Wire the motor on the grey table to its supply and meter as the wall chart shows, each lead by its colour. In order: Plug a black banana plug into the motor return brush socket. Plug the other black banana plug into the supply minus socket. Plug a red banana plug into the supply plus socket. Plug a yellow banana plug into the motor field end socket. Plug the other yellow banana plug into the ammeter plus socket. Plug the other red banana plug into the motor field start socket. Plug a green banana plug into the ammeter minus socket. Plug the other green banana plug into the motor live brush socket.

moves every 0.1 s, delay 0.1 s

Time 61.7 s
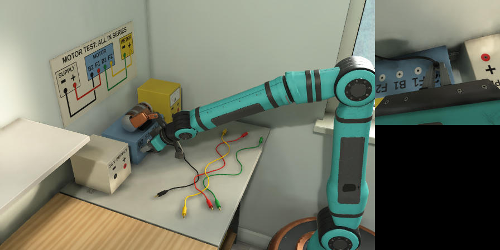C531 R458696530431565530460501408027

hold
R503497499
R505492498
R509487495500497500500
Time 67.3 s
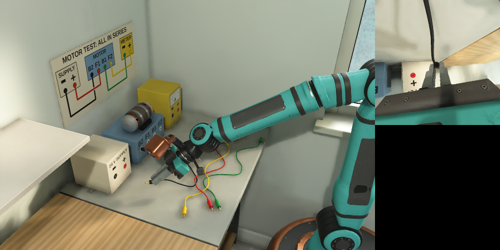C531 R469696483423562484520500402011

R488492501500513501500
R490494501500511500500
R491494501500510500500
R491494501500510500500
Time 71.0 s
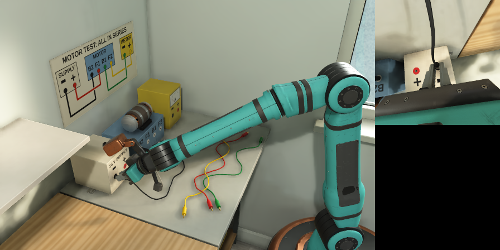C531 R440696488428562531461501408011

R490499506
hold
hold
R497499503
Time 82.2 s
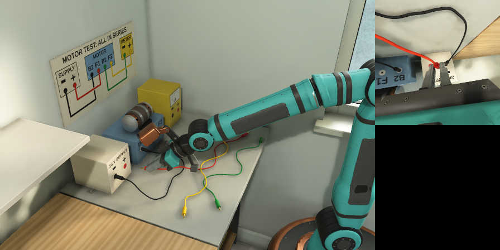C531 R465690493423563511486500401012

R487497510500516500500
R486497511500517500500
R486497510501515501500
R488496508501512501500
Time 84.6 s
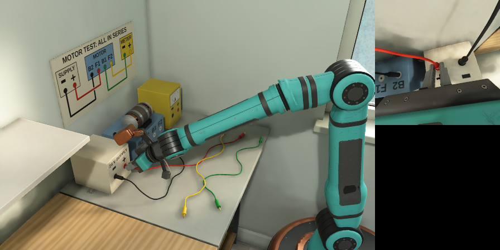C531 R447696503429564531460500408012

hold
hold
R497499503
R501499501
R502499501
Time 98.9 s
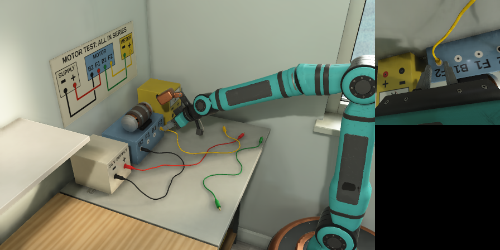C531 R479691566431563535455500411030

R528489503500515500500
R531493506500516500500
R536496508501518500500
R541499511501520500500
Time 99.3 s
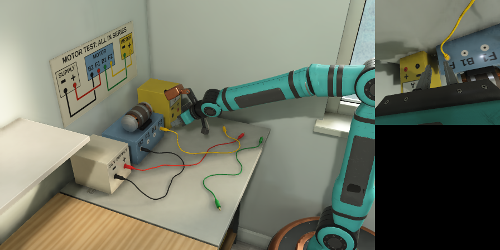C531 R490689568439563548438500421030

R545501512501522500500
R546503513500523500500
R547504513500523500500
R547505513500523500500
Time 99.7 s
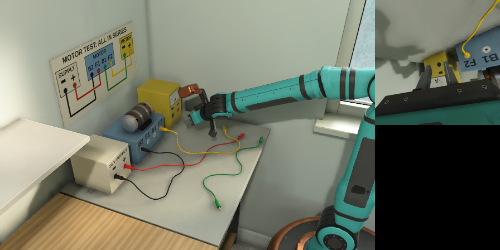C531 R506690573454563563419500441030

R547505513500523500500
R548505512500523500500
R548506512500523499500
R548506511500523499500
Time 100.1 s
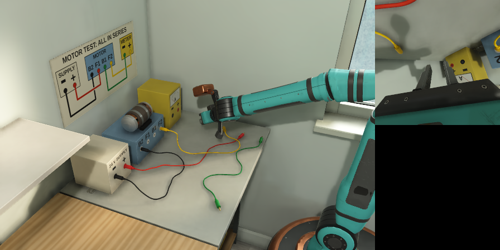C531 R523692577473562573406499466030

R546506510500523499500
R543505509500521500500
R535504508500516500500
R527503506500511499500
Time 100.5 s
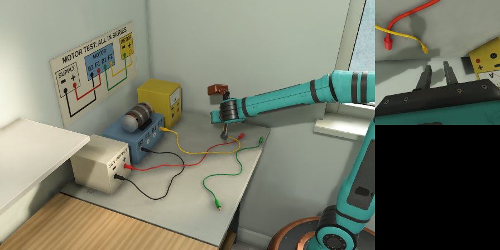C531 R538694581492562578400499490030

R516502503
R508501501500503499500
hold
hold
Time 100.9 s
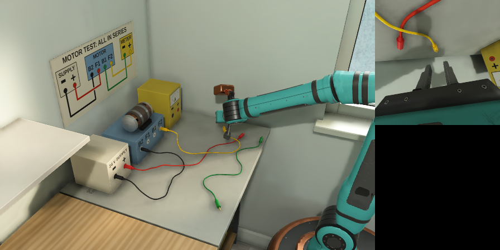C531 R542695582497562578400500496030

hold
R500503501
R500508504
R499517509500499500500
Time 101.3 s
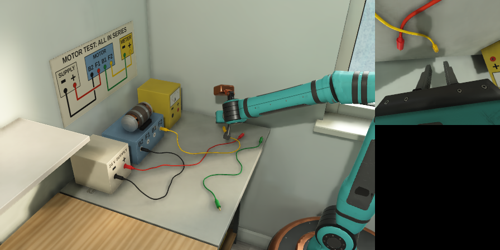C531 R542696583497562578400500496030

R499524512500498500500
R500525511
R500523507
R500517503500499500500
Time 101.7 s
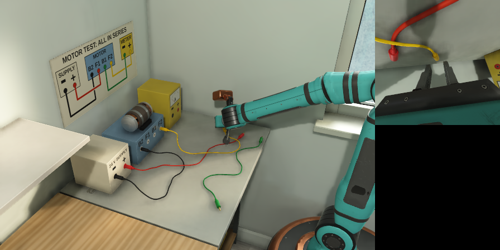C531 R542705587495563578400500494030

R501512501
R501506500
hold
hold
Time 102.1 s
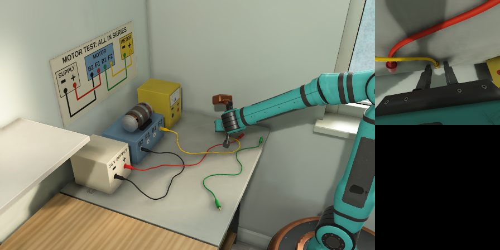C531 R542709587495563578400500493030

R501499499500500500470
hold
hold
hold
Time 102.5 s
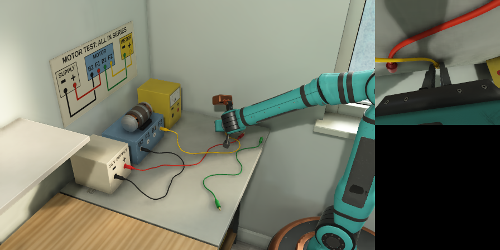C531 R542709587495563578400500493012

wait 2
R500494500
R500489500500499501500
R498482500500494501500
R495477501500489500500
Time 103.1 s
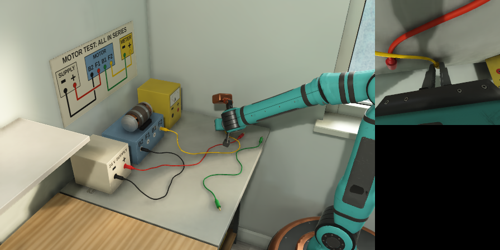C531 R541706587493563578400500491012

R489474504501484500500
R483475506500480500500
R478478509500478500500
R476481510500478501500
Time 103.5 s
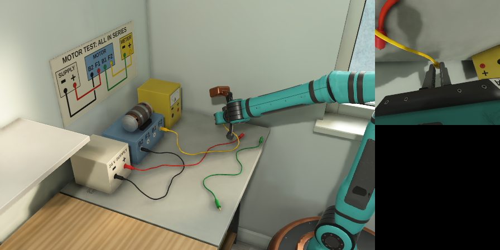C531 R536698589476563574405501469012

R473484511500478501500
R473487512500479501500
R475490511500481501500
R478492509500483501500
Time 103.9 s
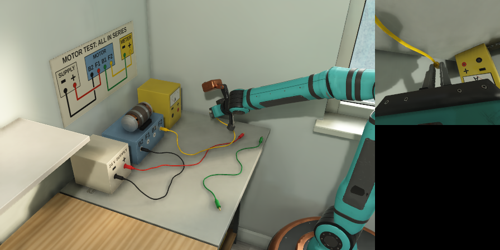C531 R526693593457563565416500445012

R480494508501484500500
R481494508501486500500
R483496507501487500500
R484496507500488500500
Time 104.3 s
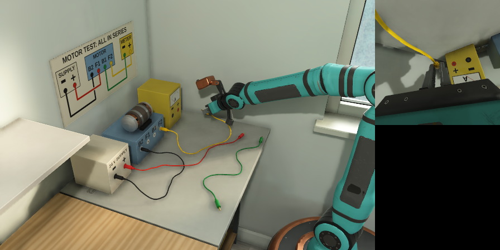C531 R519691597446563557428500431012

R484497506500487500500
R483496507500487500500
R482496507500486501500
R479496507500484501500
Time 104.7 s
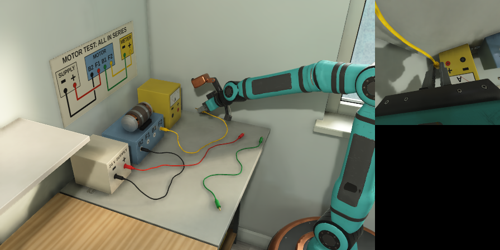C531 R513691600438563547439500420012

R476495508500482501500
R476494509500483501500
R479495508500486501500
R486496505501491500500
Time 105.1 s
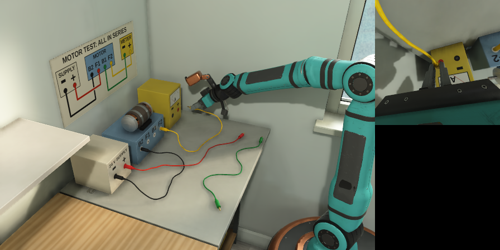C531 R504690603430563533457500410012

R493497503
R498498500500499500500
hold
hold
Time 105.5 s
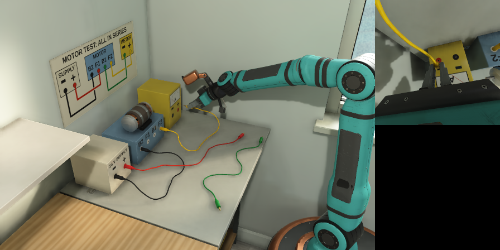C531 R502689604428563531460500408012

R499503500
R497509500
R494515502
R491517503
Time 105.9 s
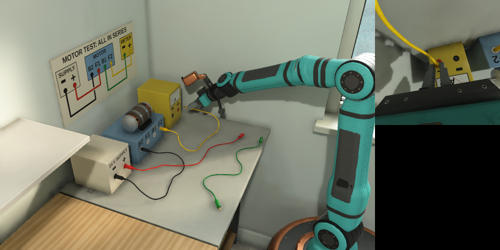C531 R501692604428563531460500408012

R490513503
R490507503
R491501503
R492498503
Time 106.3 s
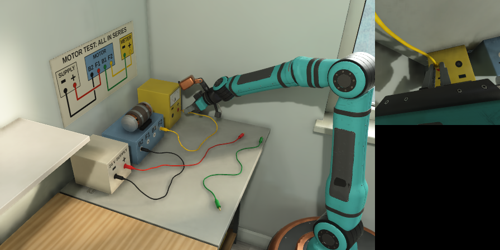C531 R497696606428563531460500408012

R491498503
R490499503
R489499504
R487499505
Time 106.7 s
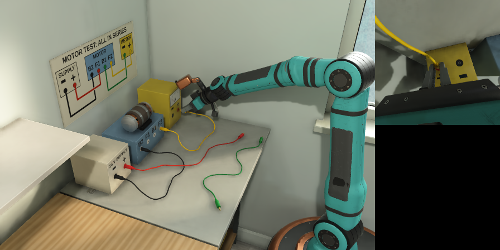C531 R494696607429563531460500408012

R485499506
R486499506
R487499506
hold
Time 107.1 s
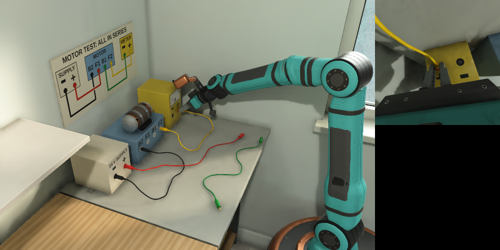C531 R492696608429564530461500408012

hold
R497499502
R501499500
R502499499
hold
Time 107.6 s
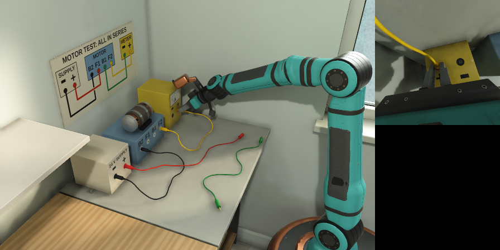C531 R492696608429563531460500408012

hold
R501499499500500500518
hold
hold
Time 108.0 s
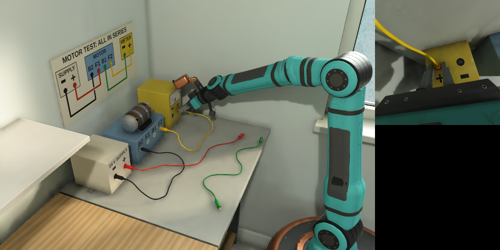C531 R492696608429563531460500408030

hold
R501497499
R503494498
R506489497501502500500
R512484495501507500500
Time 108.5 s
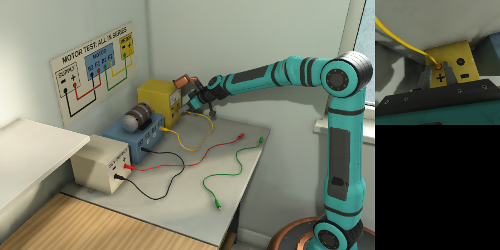C531 R493696608429563531460500408030

R516481493500512500500
R518483492500514500500
R517488492500515500500
R517492491500515500500
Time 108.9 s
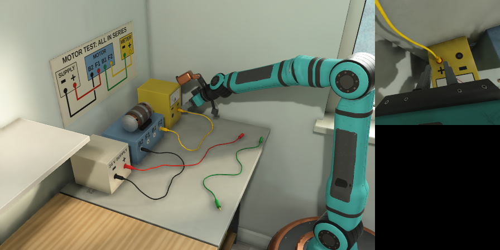C531 R498690606434563541448500415030

R517494491500515500500
R517495491500514500500
R516497491500513500500
R516498491501513500500
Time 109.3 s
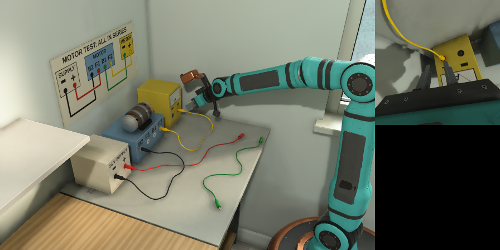C531 R504688603442563552433500425030

R518499491501514500500
R519499490500515500500
R520499489500516500500
R523500487500519500500
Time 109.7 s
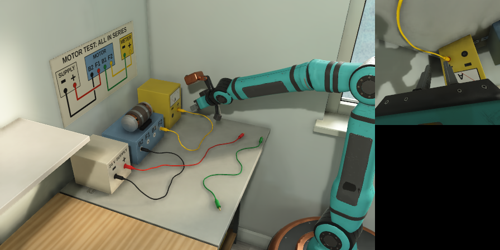C531 R510688599452563561421500438030

R526502485500521500500
R529502484501523500500
R529502483501523500500
R529503482500524500500
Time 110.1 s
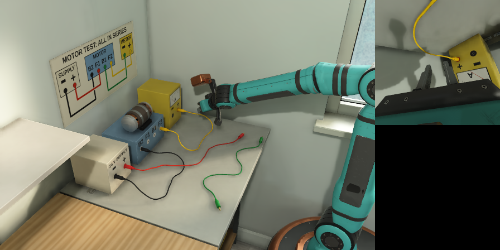C531 R519690594469563572408500460030

R529502482500524500500
R529503482500524500500
R530504481500523500500
R530504481499523500500
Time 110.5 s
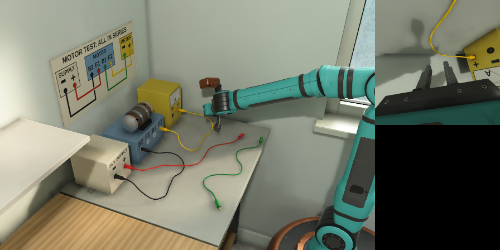C531 R530691588491562578401499489030

R530504480499524499500
R529504480499524499500
R529505480499524499500
R529504479499523500500
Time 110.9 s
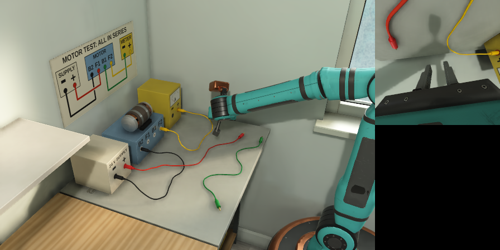C531 R540692581514562577402499518030

R530504479499524500500
R529504479499523500500
R527505480499522499500
R523504482499518499500
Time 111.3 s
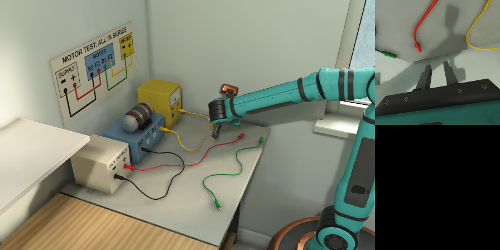C531 R551694574534563570411499545030

R518503486499513499500
R512502491
R506501495
hold
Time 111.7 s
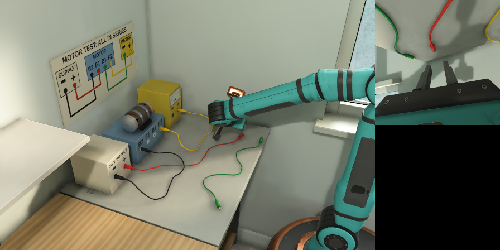C531 R556695570544563564418500557030

hold
R501499499
hold
hold
R502503502
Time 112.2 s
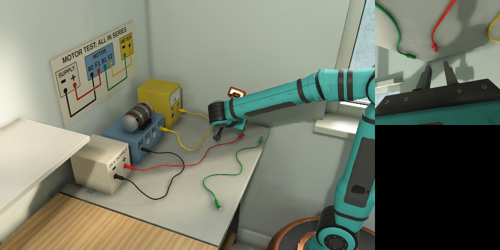C531 R557695569545563564418500557030

R504509504500501500500
R506518508
R507524510500502500500
R507525509
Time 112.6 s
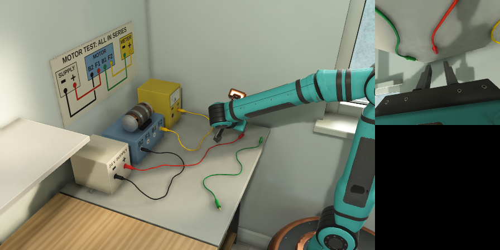C531 R558699571545563563419500558030

R505523506
R503518502
R502512501
R501506500
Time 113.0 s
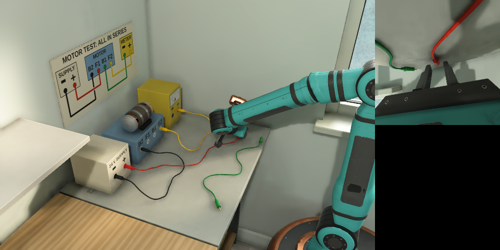C531 R559708573546563563419500559030

hold
hold
R501499499500500501470
hold
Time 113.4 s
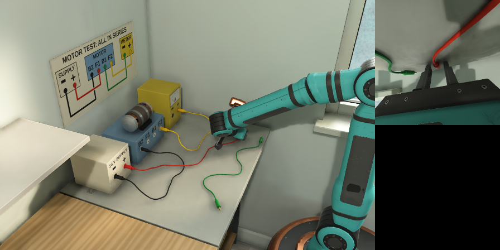C531 R559709574546563563419500559030

hold
hold
hold
hold
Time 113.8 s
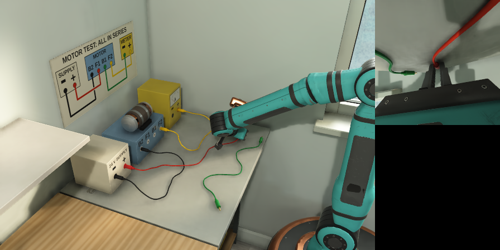C531 R560709573546563563419500559012

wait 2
R500494499
R500488499500498500500
R496479499500493500500
R492473498500487500500
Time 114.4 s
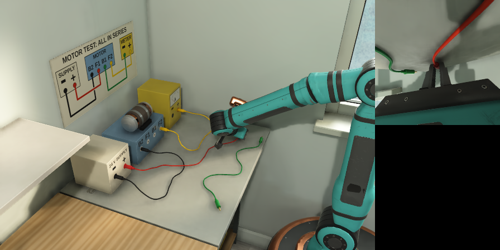C531 R559707573545563563418500558011

R482471495501482500500
R474473492501479500500
R466478489500477500500
R463483487500476500500
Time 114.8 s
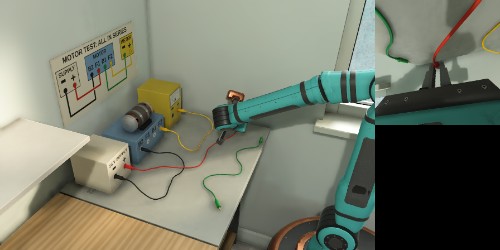C531 R552697572530562572408500538011

R461488486500476501500
R460492485500476501500
R459494484500477501500
R459496484500477501500
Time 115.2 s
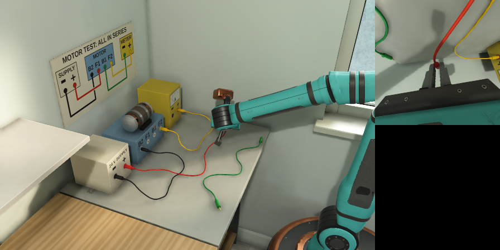C531 R538693567508563578400500510011

R459497484500476501500
R459497483500476500500
R459497483500476500500
R458497483499476501500
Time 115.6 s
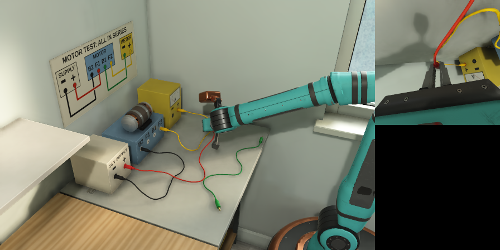C531 R523692561485562577402501481011

R459498482499476501500
R459497482499476501500
R459497481500476501500
R459497482500476501500
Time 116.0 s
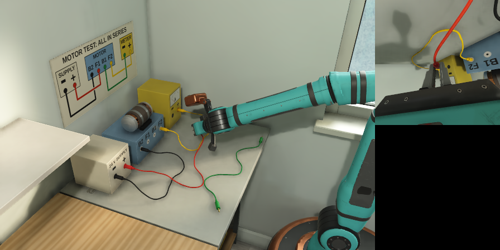C531 R508691554464563569412501453011

R460497481500476501500
R460497481499476500500
R460498481499477500500
R461498481499477501500
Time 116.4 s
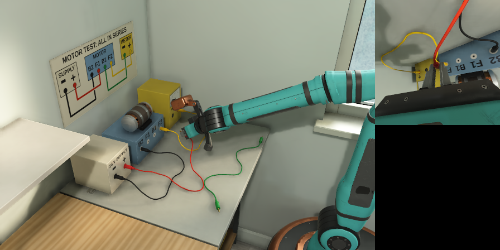C531 R493690547445563555429501429011

R463498481500477501500
R465497482500478501500
R469497485500482501500
R475497488499487501500
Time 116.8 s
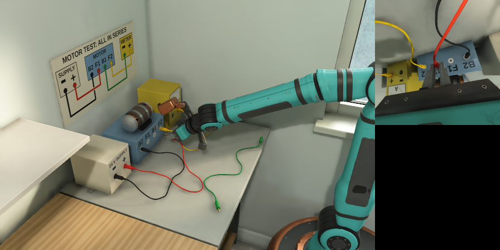C531 R479690541432563538451501413011

R484499492499492500500
R492499495
R497498498
hold
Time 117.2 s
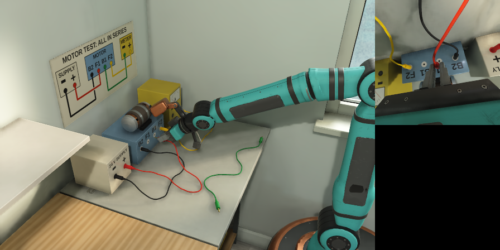C531 R473690538429563531460500408011

hold
hold
R500504500
R498509501
